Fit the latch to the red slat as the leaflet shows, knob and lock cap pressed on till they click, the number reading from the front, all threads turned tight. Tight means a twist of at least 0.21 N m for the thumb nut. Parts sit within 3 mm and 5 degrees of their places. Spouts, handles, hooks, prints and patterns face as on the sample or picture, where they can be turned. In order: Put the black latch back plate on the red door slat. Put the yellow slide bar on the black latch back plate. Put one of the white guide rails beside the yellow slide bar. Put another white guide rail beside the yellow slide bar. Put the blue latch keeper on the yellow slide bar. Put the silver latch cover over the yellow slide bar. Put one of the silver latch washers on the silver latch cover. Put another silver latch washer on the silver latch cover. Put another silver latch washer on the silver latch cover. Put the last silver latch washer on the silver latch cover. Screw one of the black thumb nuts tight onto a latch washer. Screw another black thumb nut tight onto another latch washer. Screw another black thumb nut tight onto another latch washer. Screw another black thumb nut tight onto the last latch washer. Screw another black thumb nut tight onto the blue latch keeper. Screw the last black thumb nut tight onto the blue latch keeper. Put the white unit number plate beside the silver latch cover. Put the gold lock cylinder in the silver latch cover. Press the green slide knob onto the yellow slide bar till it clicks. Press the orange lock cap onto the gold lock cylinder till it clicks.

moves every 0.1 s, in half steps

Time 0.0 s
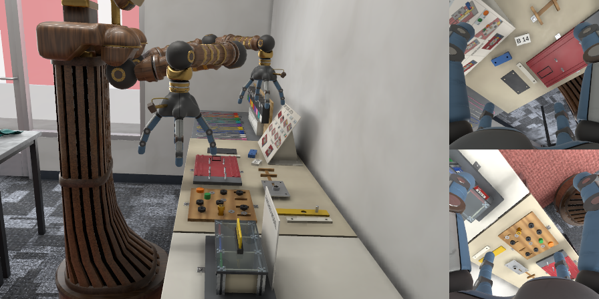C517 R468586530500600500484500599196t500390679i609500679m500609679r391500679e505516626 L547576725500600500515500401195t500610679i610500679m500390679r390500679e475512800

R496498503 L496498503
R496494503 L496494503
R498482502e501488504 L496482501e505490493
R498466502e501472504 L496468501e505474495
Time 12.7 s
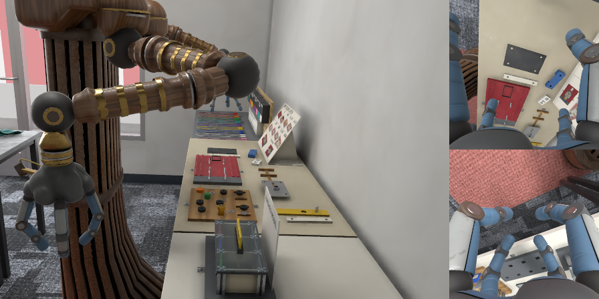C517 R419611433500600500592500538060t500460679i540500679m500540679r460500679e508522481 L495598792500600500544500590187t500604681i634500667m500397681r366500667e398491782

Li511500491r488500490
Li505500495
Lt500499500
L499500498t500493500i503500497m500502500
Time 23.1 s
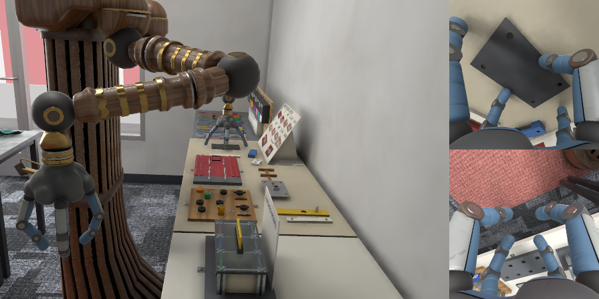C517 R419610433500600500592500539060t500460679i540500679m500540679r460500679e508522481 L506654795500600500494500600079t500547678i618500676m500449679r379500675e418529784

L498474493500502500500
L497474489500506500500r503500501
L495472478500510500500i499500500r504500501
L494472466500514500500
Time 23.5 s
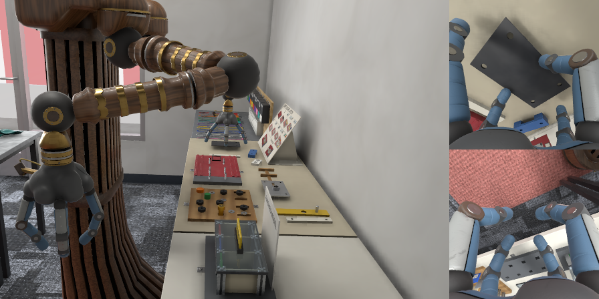C517 R419610433500600500592500538060t500460679i540500679m500540679r460500679e507522481 L506649792500600500499500600079t500547678i616500677m500449679r383500676e416525785

L494474451500518500500
L493478438500522500500
L492482426500528500500
L490484417500532500500e502492500
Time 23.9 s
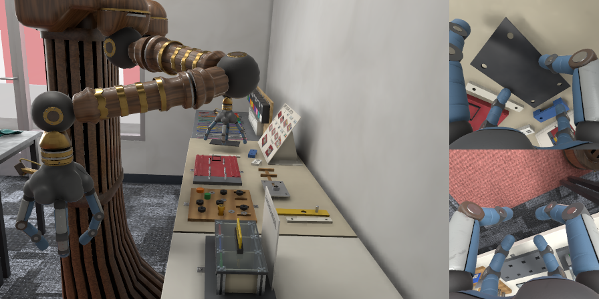C517 R419610433500600500592500538060t500460679i540500679m500540679r460500679e507522481 L505644779500600501516499599079t500547678i615500677m500449679r385500677e415520785

L489484413498534500500e502492500
L490486411498538500500
L490486411500540500500
L490488411500540502500
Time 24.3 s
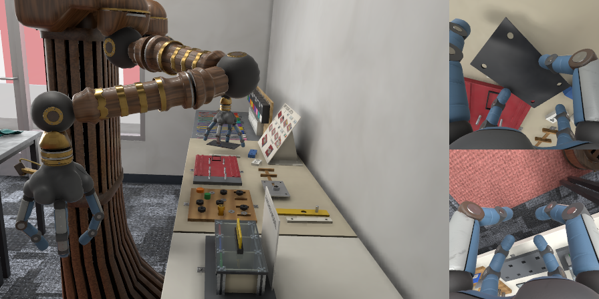C517 R419611433500600500592500538060t500460679i540500679m500540679r460500679e507522481 L503641760501600501543499590079t500547678i615500677m500449679r385500677e417517785

L489486413498540501500
L489486413498540500500
L489486413498540500500
L489486413498540501500
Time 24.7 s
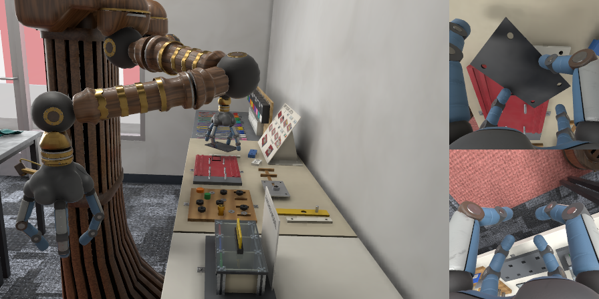C517 R419611433500600500592500538060t500460679i540500679m500540679r460500679e508522481 L501639740501600500569499573079t500547678i615500677m500449679r385500677e423515785

L489488413500540502500
L489488413500538500500
L489486413498538500500
L489486413498538501500
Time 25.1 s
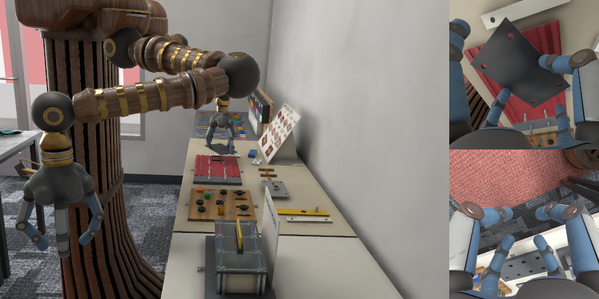C517 R419611433500600500592500538060t500460679i540500679m500540679r460500679e508522481 L499636721500600500587499549079t500547678i615500677m500449679r385500677e434514784

L489486413500538502500
L491488413500536500500
L492490419498530500500
L491494430498526500500
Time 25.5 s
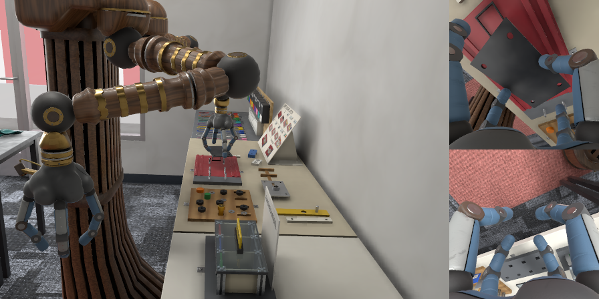C517 R419611433500600500592500538060t500460679i540500679m500540679r460500679e507522481 L497634702500600500597500524079t500547678i615500677m500449679r385500677e448516781

L490500442500522500500
L492508452500518500500
L494516466498514501500
L496522476498510501500
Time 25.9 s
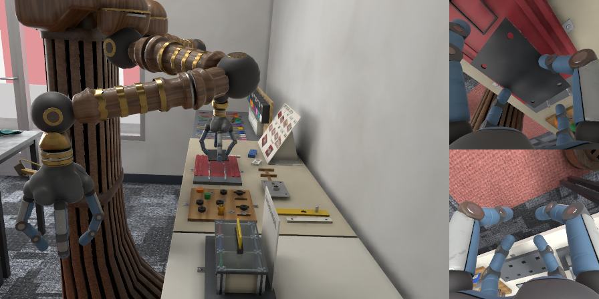C517 R419611433500600500592500538060t500460679i540500679m500540679r460500679e507522481 L496635692500600500599500510079t500547678i615500677m500449679r385500677e458520777

L496522491498506500500
L497520497500504500500
L498512501500502500500
hold
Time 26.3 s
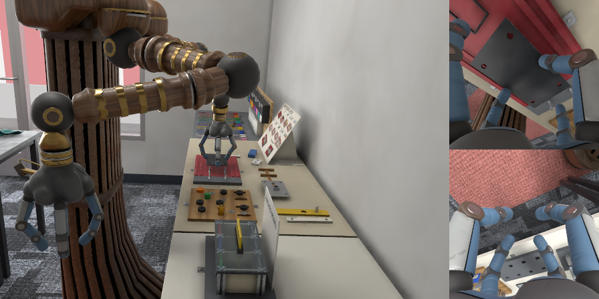C517 R419611433500600500592500538060t500460679i540500679m500540679r460500679e507522481 L496640689499600500600501505079t500547678i615500677m500449679r385500677e460524776

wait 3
L498498501
hold
hold
L499504504500500498500
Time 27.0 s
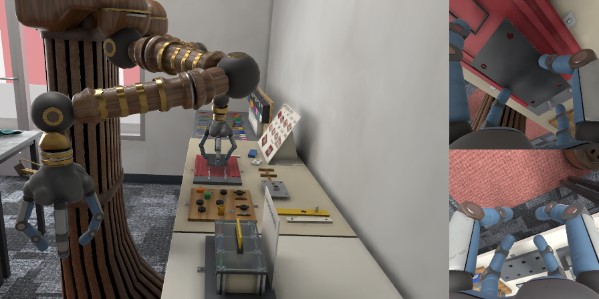C517 R419611433500600500592500538060t500460679i540500679m500540679r460500679e507522481 L496641689500600500600500505079t500547678i615500677m500449679r385500677e460524776

L499508504
L498510501500500498500
L498510500
L498514500
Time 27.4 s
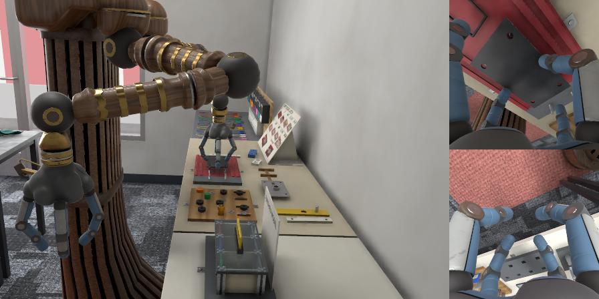C517 R419611433500600500592500538060t500460679i540500679m500540679r460500679e507522481 L496643690501600500600499505079t500547678i615500677m500449679r385500677e460526776

L498520501
L498522501
L498522501
L498520501
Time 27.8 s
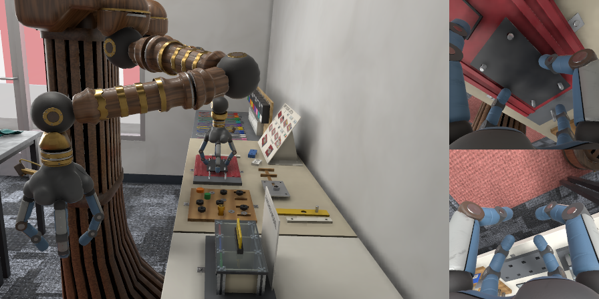C517 R419611433500600500592500538060t500460679i540500679m500540679r460500679e507522481 L496649690501600500600499505079t500547678i615500677m500449679r385500677e460529775

L498520501
L498516501
L498510501
L498504501m498525492
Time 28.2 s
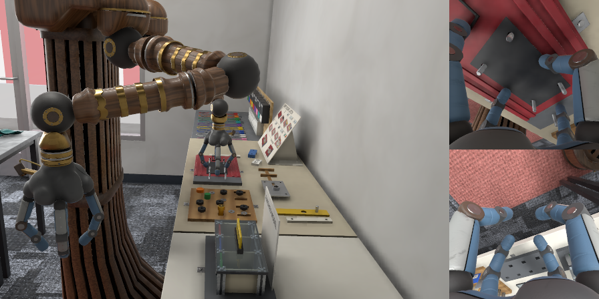C517 R419611433500600500592500538060t500460679i540500679m500540679r460500679e507522481 L496651690500600500600500505079t500548679i615500677m501449679r385500677e460532775

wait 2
Lt500491498m499513497
Lt500501500m501500500
Lm500499500
L500504502t500502500m500498500
Lt500503500m500497500
